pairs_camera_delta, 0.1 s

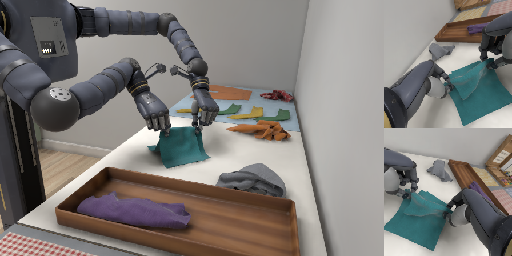R -85 15 875, 19 87 45, 57 28 -77, 0, tips 16 40 123, 16 55 124, 6 45 63, -10 43 56, -22 42 51. L 16 5 938, -23 95 18, -52 -28 81, 0, tips 15 -39 123, 17 -55 124, 7 -45 63, -10 -43 56, -22 -42 51. Base. Camera 401, 4 -94 -34

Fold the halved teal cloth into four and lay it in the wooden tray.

R: position x=+3 y=-18 z=-11 rotation rx=-0.3 ry=-1.1 rz=-1.4 thumb thumb_x=+1 thumb_y=+11 thumb_z=-4 index index_x=+3 index_y=-12 index_z=-5 middle middle_x=+0 middle_y=+0 middle_z=+0 ring ring_x=+0 ring_y=-1 ring_z=+1 little little_x=+0 little_y=+0 little_z=+0 | L: position x=+2 y=-21 z=-11 rotation rx=-1.1 ry=-1.0 rz=-0.4 thumb thumb_x=+1 thumb_y=-14 thumb_z=-5 index index_x=+2 index_y=+12 index_z=-5 middle middle_x=+0 middle_y=+0 middle_z=+1 ring ring_x=+0 ring_y=+0 ring_z=+0 little little_x=+0 little_y=+0 little_z=+0 | base forward=+0 left=+0 turn_left=+0.0
